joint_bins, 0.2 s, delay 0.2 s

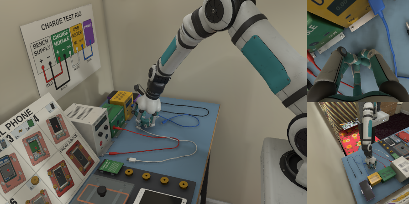R joints 36 46 92 29 28 117, 646 -335 14, 35 2 -94, -94 -7 -35, 1, tips 0 0 128, 11 -1 145, 9 10 132, -10 9 132, -11 -4 146. Torso joints 647. Base. Camera 272 520 647, 30 -81 -50, -94 -33 -4

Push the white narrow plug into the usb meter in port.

126 126 132 129 126 128 0 128 128 128 128 128 128 128 128 128 128 128 128 128 128 128 128 128 128 128
